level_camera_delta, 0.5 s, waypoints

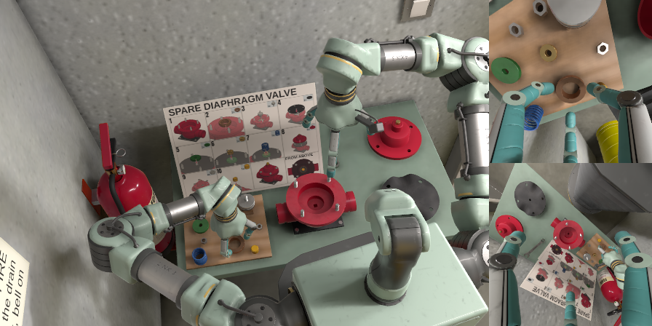R 114 889 660, 0 100 0, -96 0 -29, 142, tips 0 -82 147, 71 41 147, -71 41 147. L -155 1253 613, 0 100 0, 97 0 23, 59, tips 0 37 147, 32 -19 147, -32 -19 147. Camera 1307, -8 82 57, 100 10 0

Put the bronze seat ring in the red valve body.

R500500500500500500500 L502518500500500500499t500500500i500500500m500500500
